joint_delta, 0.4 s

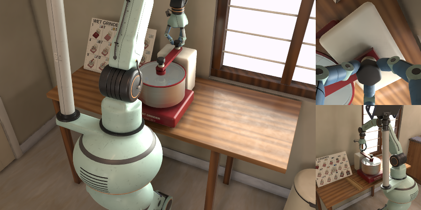R joints -2 23 90 0 59 67, 516 21 280, 0 0 -100, 44 -90 0, 29, tips 0 -22 145, 21 10 145, -18 12 145. Torso joints 278. Base. Camera -790 -527 979, 71 36 -61, 44 -90 -2

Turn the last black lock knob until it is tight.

R500501496499504810485t500530482i460484471m533475471 B500500500
